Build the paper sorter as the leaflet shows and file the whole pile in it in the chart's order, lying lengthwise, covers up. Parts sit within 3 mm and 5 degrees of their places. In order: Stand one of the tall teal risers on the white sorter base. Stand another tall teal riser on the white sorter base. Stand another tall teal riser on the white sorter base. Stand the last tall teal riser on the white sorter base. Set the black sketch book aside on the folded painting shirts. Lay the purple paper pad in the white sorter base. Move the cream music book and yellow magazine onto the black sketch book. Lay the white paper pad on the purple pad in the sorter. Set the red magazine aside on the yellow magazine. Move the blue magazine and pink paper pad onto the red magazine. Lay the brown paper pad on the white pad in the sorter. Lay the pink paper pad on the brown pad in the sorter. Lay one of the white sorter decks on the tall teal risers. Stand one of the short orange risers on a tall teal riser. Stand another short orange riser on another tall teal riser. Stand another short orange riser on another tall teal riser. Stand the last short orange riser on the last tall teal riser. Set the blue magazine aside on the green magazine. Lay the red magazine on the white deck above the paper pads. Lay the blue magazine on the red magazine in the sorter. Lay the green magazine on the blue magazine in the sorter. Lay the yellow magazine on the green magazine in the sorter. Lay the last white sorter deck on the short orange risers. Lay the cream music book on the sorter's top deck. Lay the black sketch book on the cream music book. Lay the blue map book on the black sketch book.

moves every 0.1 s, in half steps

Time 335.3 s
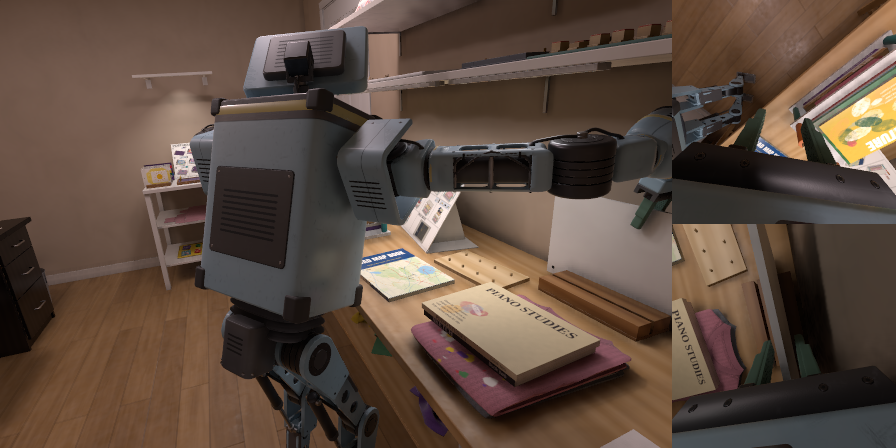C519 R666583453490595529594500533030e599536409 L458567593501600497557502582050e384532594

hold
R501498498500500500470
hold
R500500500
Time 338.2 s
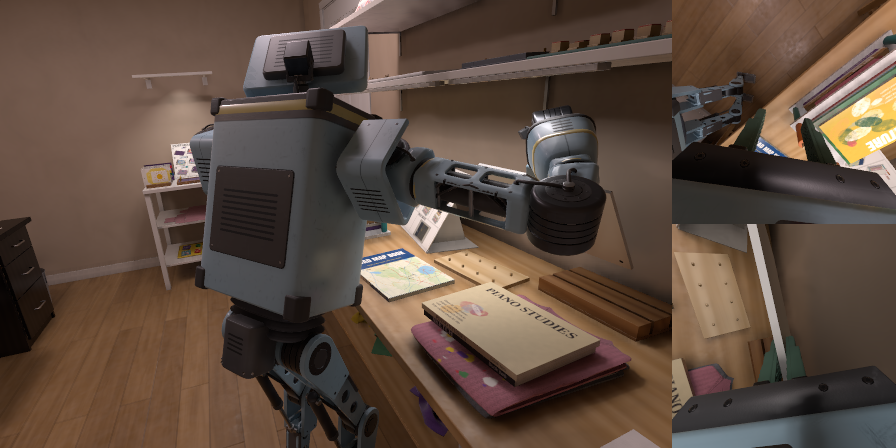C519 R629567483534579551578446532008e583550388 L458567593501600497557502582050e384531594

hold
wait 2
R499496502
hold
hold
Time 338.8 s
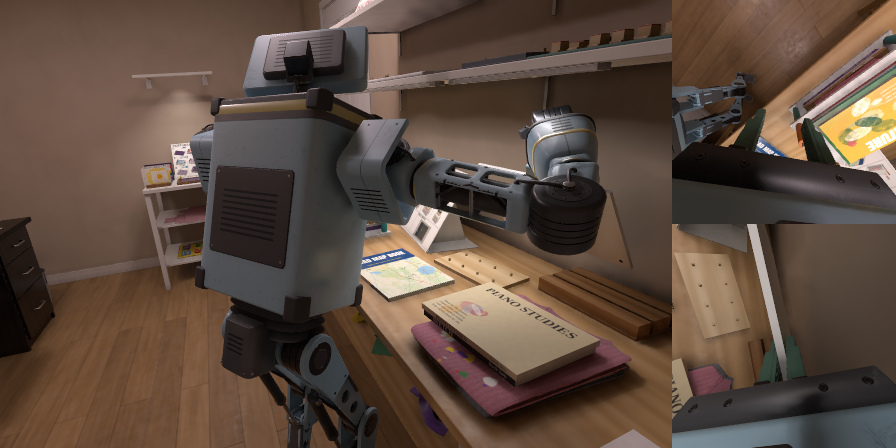C519 R629567483534579551578446532008e583550388 L458567593501600497557502582050e384531594

R498496499504500498500
hold
hold
B499503499
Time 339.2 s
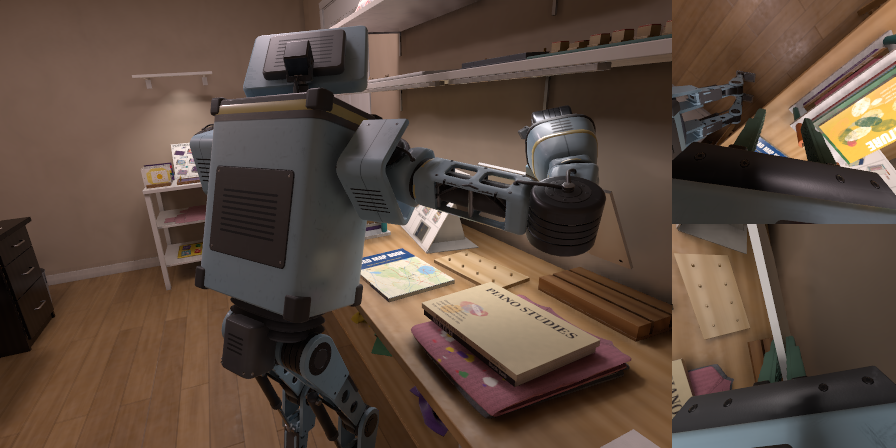C519 R629566483534578552578445531008e582550387 L458567593501600497557502582050e384531594

B498507498
B497510497
B495513496
B494516495
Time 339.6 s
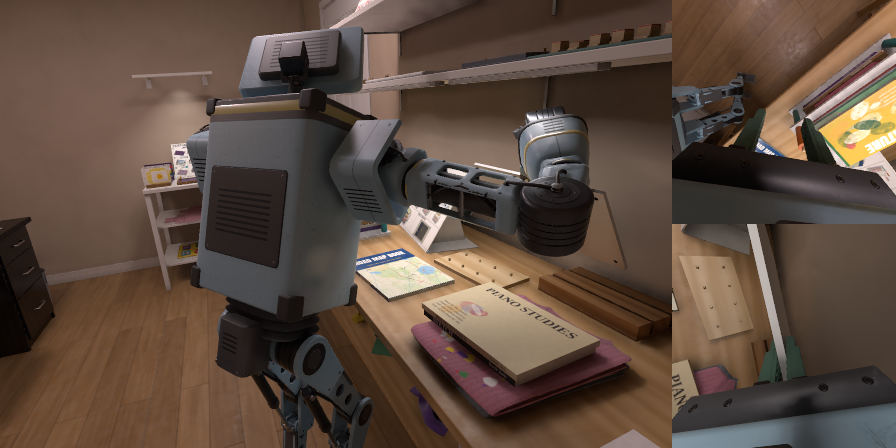C519 R625567483535578552578445531008e578550388 L455567595501600497557502582050e381531596

B493519493
B493522492
B492525492
B491527492
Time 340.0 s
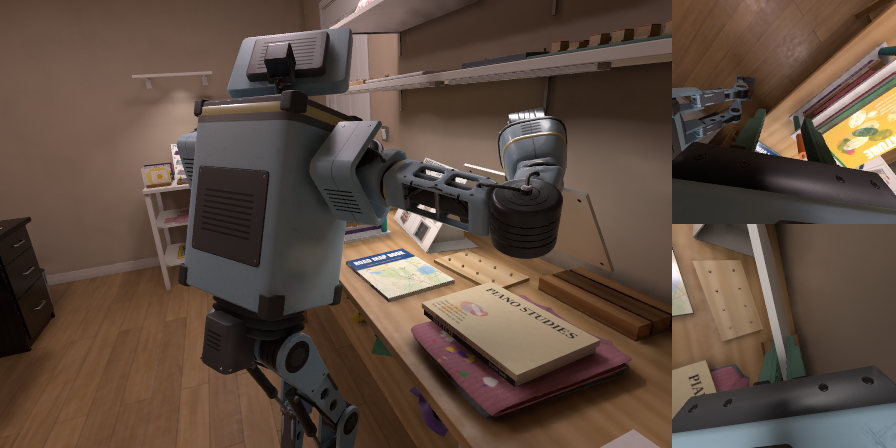C519 R616567482536578551579445529008e566550388 L448567598501600497559502581050e374531601

B490529491
L498500499 B489531490
B489533489
B489535488
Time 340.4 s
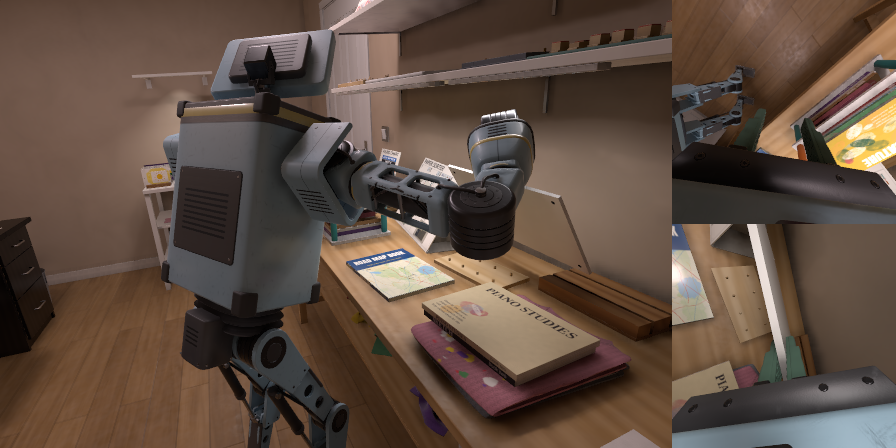C519 R602567482537578550579445526008e550550389 L438567602501600497561502579050e365531608

B488536488
B487537488
B487538488
B487539487
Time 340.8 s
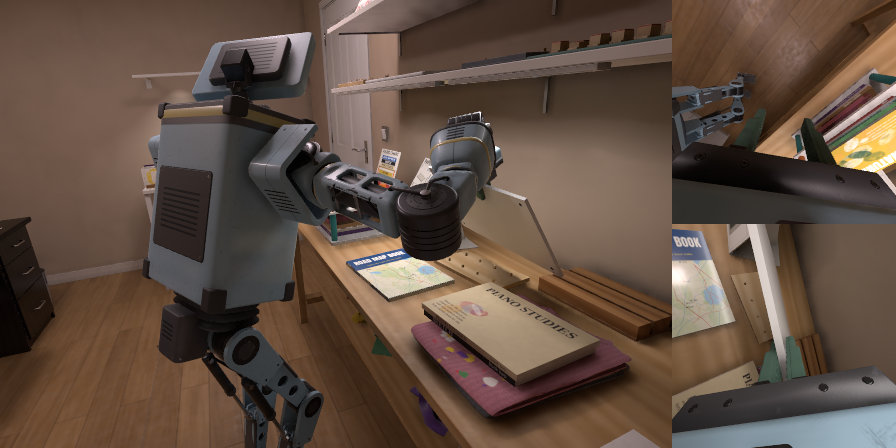C519 R585567482539578548580445523008e530550392 L427567609501600497564502576050e353531617

B487539487
B487539487
B487539488
B488538488
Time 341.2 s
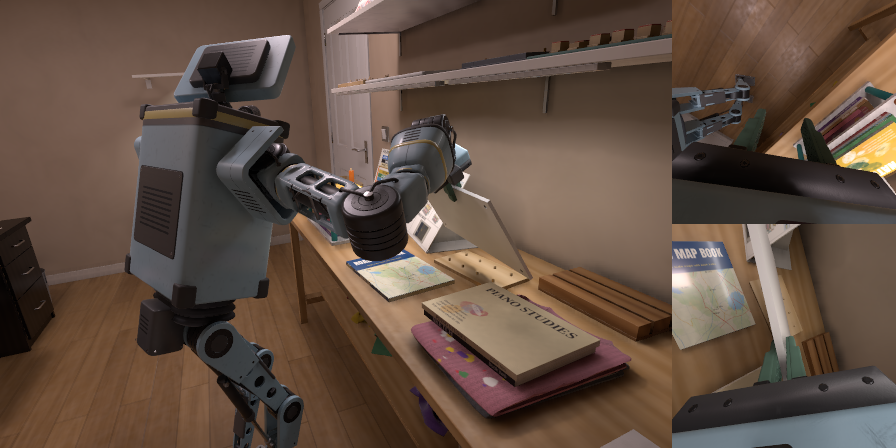C519 R570566483541578547581445521008e509550395 L416567615501600497567502574050e341531627

B488537488
B488535488
B488534489
B489533490
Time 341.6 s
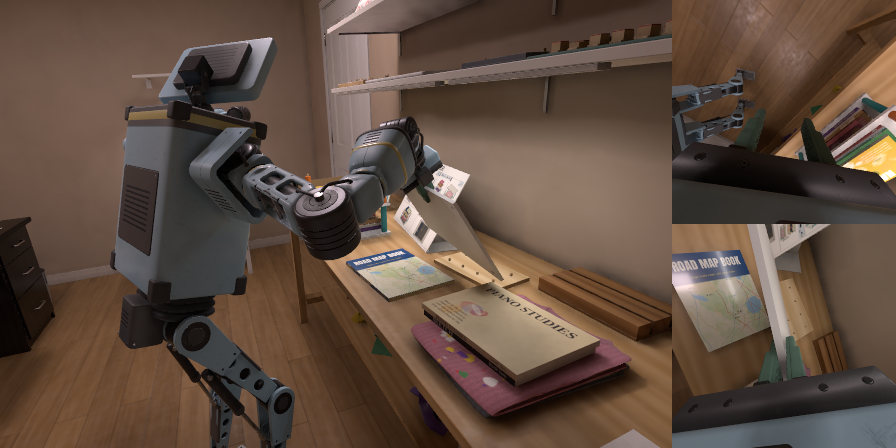C519 R553566484543578545582445517008e490550398 L404567623501600497570502571050e331531636

B490531490
B491528490
B491526491
B492524493
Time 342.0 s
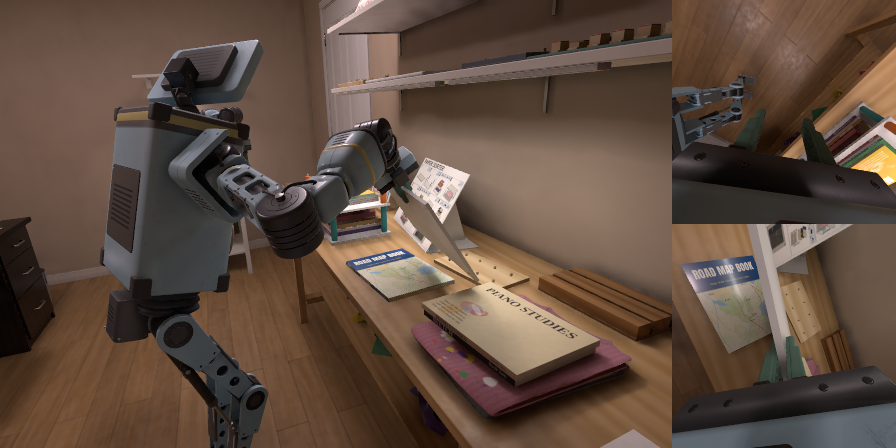C519 R540566486544578544582445515008e475550402 L395567629501600497572502569050e323531644

B493521494
B494518494
B495515495
B496511496
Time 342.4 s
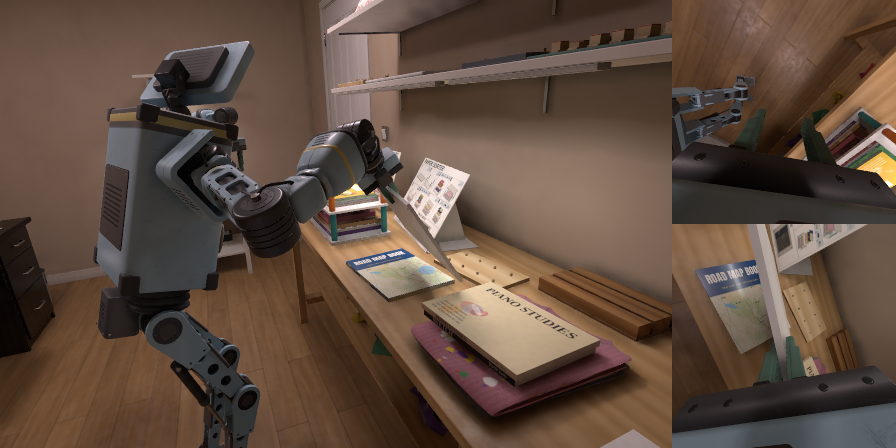C519 R532566487545578543583445513008e466550404 L390567632501600497573502568050e318531649

B497508497
B498505498
hold
hold
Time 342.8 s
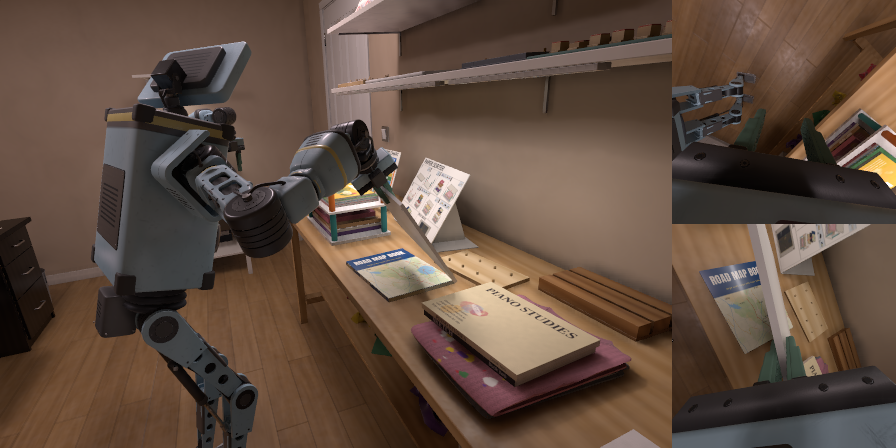C519 R529566488545578543583445513008e463550405 L388567633501600497574502568050e316531651

hold
R499492514502500497500
R496484532503500492500
R494478551503498490500
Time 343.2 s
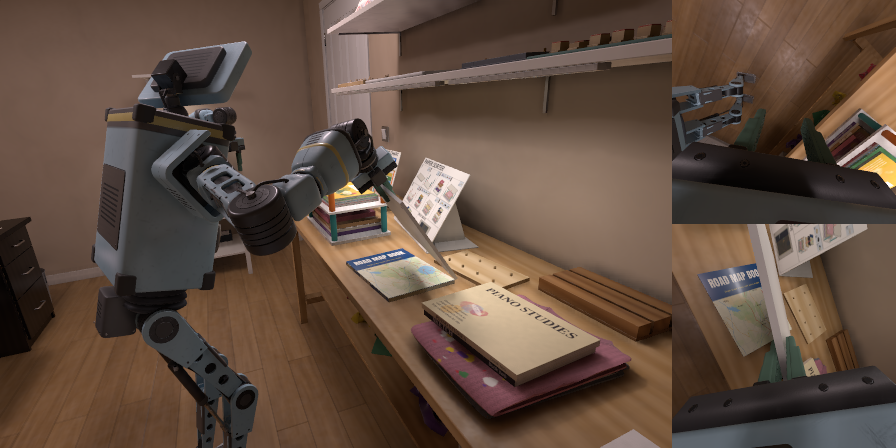C519 R529565491547577543582443512008e465549406 L388567633500600497574502568050e316531651

R495474564504498488500
R496472572505498484500
R493470575506496482500
R492470577506496482500
